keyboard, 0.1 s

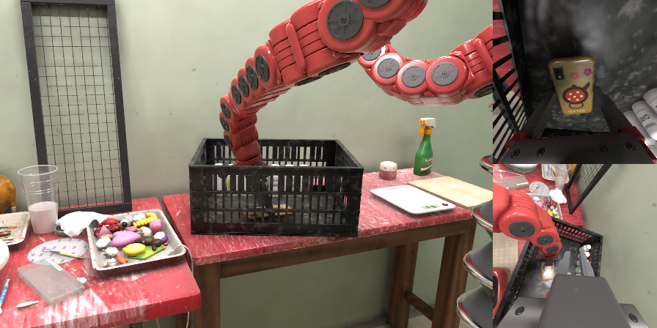R 51 108 1145, -61 77 17, -10 -29 95, 18. L 62 451 1112, 32 94 10, -31 0 95, 72. Camera 484, 0 27 96, 100 -1 0

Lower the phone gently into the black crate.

L> f1 w1 x10
